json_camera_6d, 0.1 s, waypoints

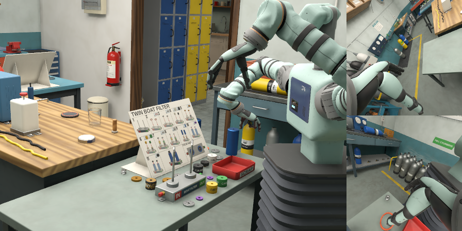R 358 61 1965, 13 78 61, 91 14 -38, 51, tips 13 -5 104, 13 80 104, 5 36 63. L 144 -78 1086, -4 96 26, 100 2 9, 81, tips 13 10 103, 18 -89 104, 3 -90 105. Base. Camera 722, 4 -97 -26
{"right": {"position": [0.358, 0.061, 1.965], "rotation": [0.386, -0.606, 0.695, 0.913, 0.142, -0.384], "gripper": 0.051, "thumb": [0.013, -0.005, 0.104], "index": [0.013, 0.080, 0.104], "middle": [0.005, 0.036, 0.063]}, "left": {"position": [0.144, -0.078, 1.086], "rotation": [-0.084, -0.262, 0.961, 0.995, 0.020, 0.093], "gripper": 0.081, "thumb": [0.013, 0.010, 0.103], "index": [0.018, -0.089, 0.104], "middle": [0.003, -0.090, 0.105]}, "base": [0.000, 0.000, 0.000]}

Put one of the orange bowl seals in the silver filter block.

{"right": {"position": [0.355, 0.117, 1.980], "rotation": [0.386, -0.605, 0.696, 0.913, 0.144, -0.382], "gripper": 0.041, "thumb": [0.013, 0.004, 0.101], "index": [0.013, 0.076, 0.103], "middle": [0.005, 0.037, 0.063]}, "left": {"position": [0.144, -0.078, 1.085], "rotation": [-0.085, -0.262, 0.961, 0.995, 0.019, 0.093], "gripper": 0.081, "thumb": [0.013, 0.010, 0.103], "index": [0.018, -0.089, 0.104], "middle": [0.003, -0.090, 0.105]}, "base": [0.000, 0.000, 0.000]}
